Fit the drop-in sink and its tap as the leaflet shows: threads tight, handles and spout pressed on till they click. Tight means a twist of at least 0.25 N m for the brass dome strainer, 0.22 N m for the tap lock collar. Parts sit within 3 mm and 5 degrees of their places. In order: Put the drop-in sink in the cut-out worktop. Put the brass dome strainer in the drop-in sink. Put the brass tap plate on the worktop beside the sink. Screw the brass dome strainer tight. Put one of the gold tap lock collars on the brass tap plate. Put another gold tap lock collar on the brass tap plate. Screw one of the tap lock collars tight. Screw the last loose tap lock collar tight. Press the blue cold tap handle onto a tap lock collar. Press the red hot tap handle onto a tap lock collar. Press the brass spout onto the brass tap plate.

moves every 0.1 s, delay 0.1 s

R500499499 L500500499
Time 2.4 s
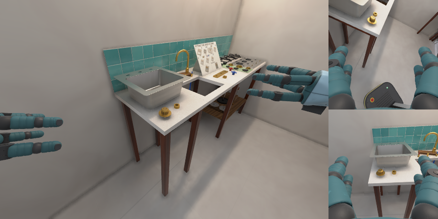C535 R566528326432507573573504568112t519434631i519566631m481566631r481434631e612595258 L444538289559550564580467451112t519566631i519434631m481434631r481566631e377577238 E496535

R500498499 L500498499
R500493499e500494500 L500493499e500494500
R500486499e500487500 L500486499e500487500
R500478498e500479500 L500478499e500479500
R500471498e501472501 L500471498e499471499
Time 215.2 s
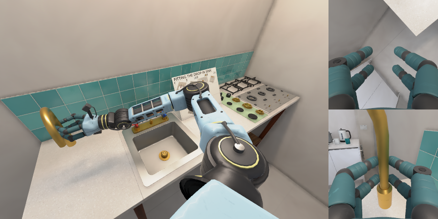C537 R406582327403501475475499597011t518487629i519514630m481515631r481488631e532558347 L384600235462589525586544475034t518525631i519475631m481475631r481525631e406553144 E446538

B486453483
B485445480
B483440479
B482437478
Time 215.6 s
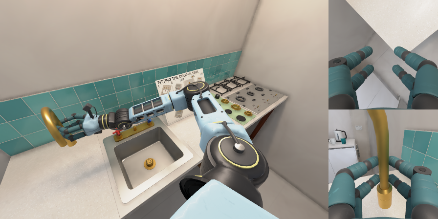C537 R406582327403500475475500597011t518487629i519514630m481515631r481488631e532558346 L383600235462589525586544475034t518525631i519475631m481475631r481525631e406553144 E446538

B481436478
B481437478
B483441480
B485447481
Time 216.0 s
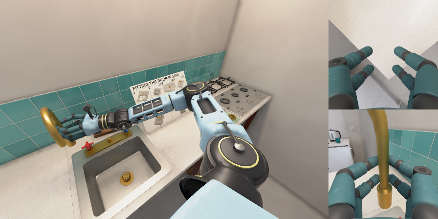C538 R405582327403500475475500597011t518487629i519514630m481515631r481488631e528558344 L383600234462589525586544475034t518525631i519475631m481475631r481525631e403553141 E446538

B487455484
B489464487
B492474491
B496485495
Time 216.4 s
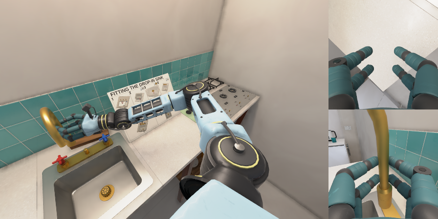C538 R405582326403500475475500597011t518487629i519514631m481515631r481488631e530558345 L382599234462589524586544475034t518525631i519475631m481475631r481525631e405553143 E446538

hold
hold
R498499497
hold
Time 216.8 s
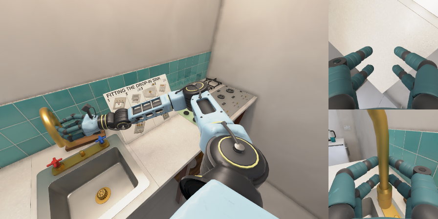C537 R405582327403500475475500597011t518487629i519514630m481515631r481488631e532558346 L383600234462589525586544475034t518525631i519475631m481475631r481525631e406553144 E446538

hold
hold
hold
hold
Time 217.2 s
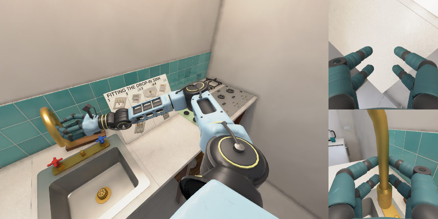C538 R405582327403500475475500597011t518487629i519514630m481515631r481488631e531558346 L383600234462589525586544475034t518525631i519475631m481475631r481525631e405553144 E446538

hold
E506500
E528500
E560500
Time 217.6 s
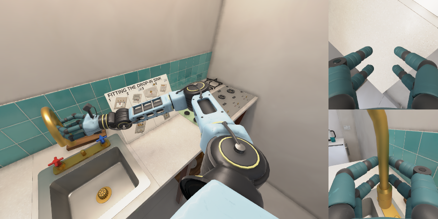C537 R408582330402500478478500598011t518487629i519514630m481515631r481488631e535558345 L383600238463589526586544472034t518525631i519475631m481475631r481525631e403553147 E448538

E594500
E617500
E624500
E613500
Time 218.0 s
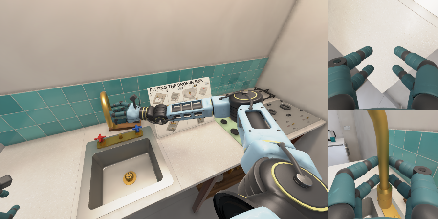C538 R460582359402500521521500598011t518487629i519514630m481515631r481488631e581558320 L398600286477589539566544439034t518525631i519475631m481475631r481525631e379553195 E472538

E585500
hold
hold
hold
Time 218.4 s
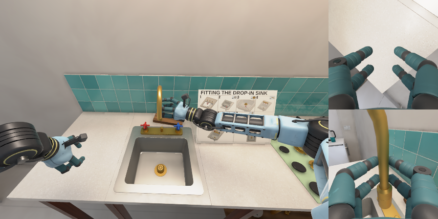C538 R499582365412500548548500588011t518487629i519514630m481515631r481488631e604558293 L419600313489589544546544423034t518525631i519475631m481475631r481525631e374553231 E489538

Ri500458468m500457469
hold
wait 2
R501508498
R501519498
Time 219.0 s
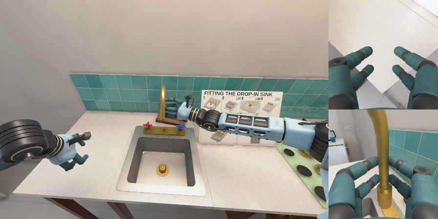C538 R500582365413500549549500587011t518487629i519514630m481515631r481488631e605558292 L420600313489589544545544423034t518525631i519475631m481475631r481525631e374553232 E489538

R501532498
R502540498
R502539498
R502534498
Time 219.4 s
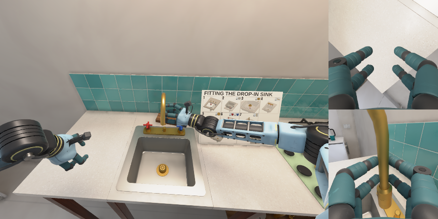C538 R500592365413500549549500587011t518487629i519514630m481515631r481488631e604562293 L420600313489589544545544423034t518525631i519475631m481475631r481525631e374553232 E489538

R501521497
R501511498
R500503498
hold
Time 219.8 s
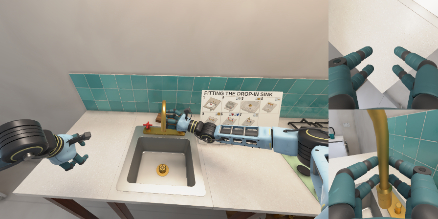C538 R501599365413500549549500587011t518487629i519514630m481515631r481488631e602565294 L420600313489589544545544423034t518525631i519475631m481475631r481525631e374553232 E489538

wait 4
R501498498
hold
hold
hold
R501501509499500500500
R501503519497500500500
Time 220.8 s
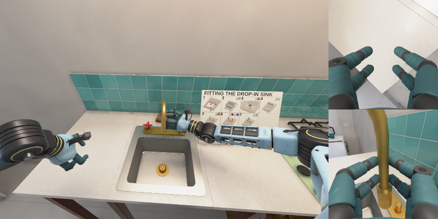C538 R501599365413500549549500587011t518487629i519514630m481515631r481488631e602565294 L420600313489589544545544423034t518525631i519475631m481475631r481525631e374553232 E489538

R501506527
R502509529496500499500
R501513524
R501516517
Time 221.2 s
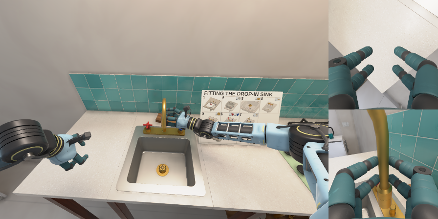C538 R501601372413502548548502587011t518487629i519514630m481515631r481488631e598564297 L420600313489589544545544423034t518525631i519475631m481475631r481525631e374553232 E489538

R501518509
R501517504499500500500
R501517500
R501515499
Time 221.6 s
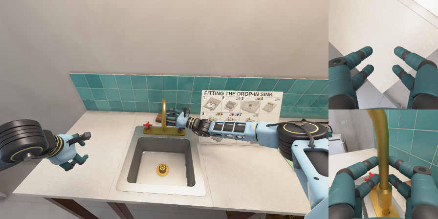C538 R501608377412503548548503588011t518487629i519514630m481515631r481488631e592567300 L420600313489589544545544423034t518525631i519475631m481475631r481525631e375553232 E489538

R500511499
hold
Rt501525486i499458467m499457468r499540471
hold
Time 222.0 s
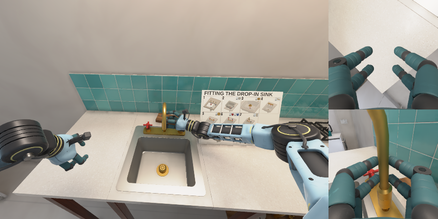C538 R501611377412503548548503588011t518487629i519514630m481515631r481488631e591568301 L420600313489589544545544423034t518525631i519475631m481475631r481525631e375553232 E489538

R501499498
hold
R500502498t500534477i500451450m500450451r500549454
R500506498t500535475i500450446m500449447r500550450
R500511499t500536474i500450445m500449446r500550448
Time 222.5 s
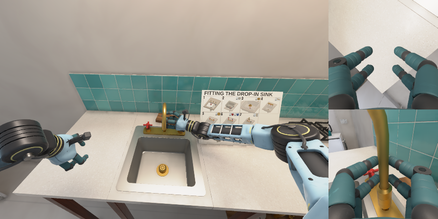C538 R501612377412503548548503588010t519487629i519514630m481515631r481488631e591569301 L420600313489589544545544423034t518525631i519475631m481475631r481525631e374553232 E489538

R500514499
R500515498
R500514498
R500513498
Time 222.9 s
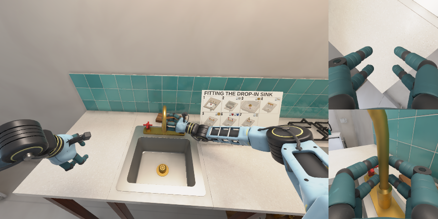C538 R501616377412503548548503588010t519487629i519514630m481515631r481488631e590571301 L420600313489589544545544422034t518525631i519475631m481475631r481525631e375553232 E489538

R501514498
R501515499
Rt499536472i500450448m500449447r500550446
R501512499
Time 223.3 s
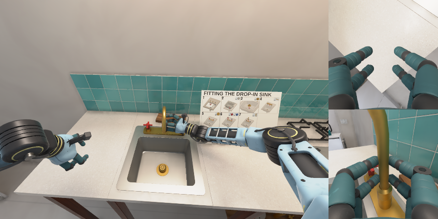C537 R501617378412501548548502588010t519487629i519514630m481515631r481488631e588573303 L420600314489589544545544423034t518525631i519475631m481475631r481525631e374553234 E489538

R501508498
R501505498
R501502498
R501501498
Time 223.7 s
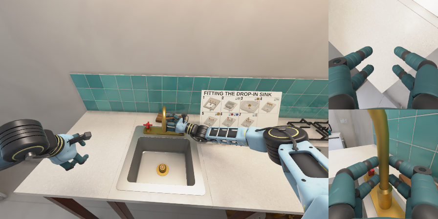C537 R501617378412503548548503587010t518487629i519514630m481515631r481488631e588572302 L420600314489589544545544423034t518525631i519475631m481475631r481525631e374553233 E489538

hold
hold
hold
R501500498
R501499498
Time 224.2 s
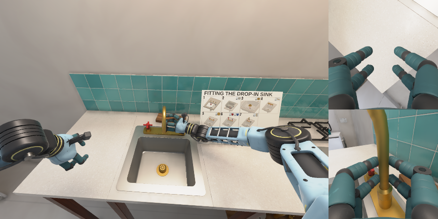C538 R501617377412503548548503587010t518487629i519514630m481515631r481488631e589571301 L420600313489589544545544423034t518525631i519475631m481475631r481525631e375553232 E489538

R501497498
R501495498
hold
hold
hold
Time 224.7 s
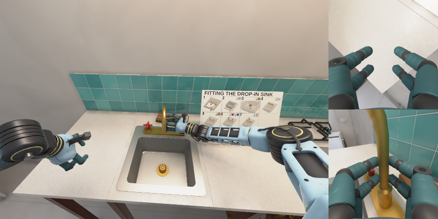C538 R501617376413504548548503587010t518487629i519514630m481515631r481488631e590571300 L420600313489589544545544422034t518525631i519475631m481475631r481525631e375552232 E489538

R501496498501500500500t501529481i500456465m500455464r500544463
Rt500511495i500482492m500481492r500518491e496496504
Rt500499500i500501500m500501500r500499500
R501496498500500501500t500497500i500503500m500503500r500497500
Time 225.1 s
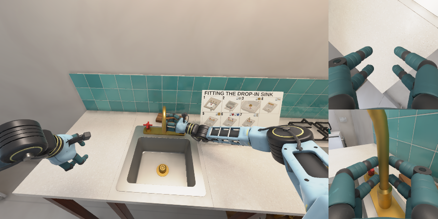C538 R501616376413504548548503587013t518486629i519515631m481516631r481487631e590570301 L420599313489589544545544422034t518525631i519475631m481475631r481525631e375552231 E489538

Rt500496500i500505500m500505500r500496500
Rt500486501i500514500m500513500r500484500
Rt500485502i500515500m500514500
R502501499t500490501i500510500m500509500r500488500
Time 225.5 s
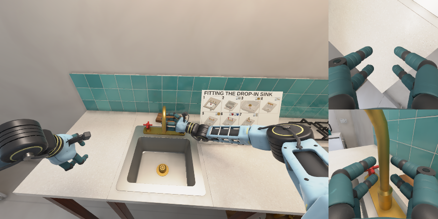C538 R501615377412503548548503587035t518475631i519526631m481526631r481476631e589569302 L420599313489589544545544423034t518525631i519475631m481475631r481525631e374553232 E489538

R509499494i500504500m500503500r500495500
R520495488
R534491480i500499500
R543486472
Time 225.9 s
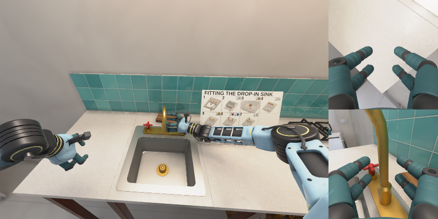C538 R505615375413503548549503587042t518471631i519530631m481529631r481471631e592569300 L420599313489589544545544422034t518525631i519475631m481475631r481525631e375552232 E489538

R543477465
R537469460
R528460458
R519456458
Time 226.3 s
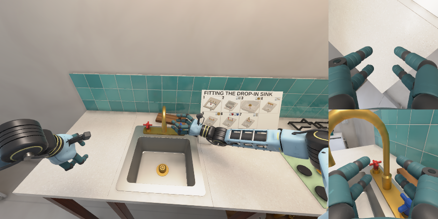C538 R519606363413504549549503587042t518471631i519529631m481529631r481471631e609562288 L420599313489589544545544422034t518525631i519475631m481475631r481525631e374553232 E489538

R513460463
R508467470
R505479481
hold
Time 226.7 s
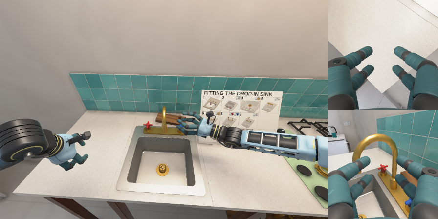C537 R522595353413503549549503587042t518471631i519529631m481529631r481471631e617558277 L420599314489589544545544423034t518525631i519475631m481475631r481525631e374553233 E489538

hold
hold
hold
hold
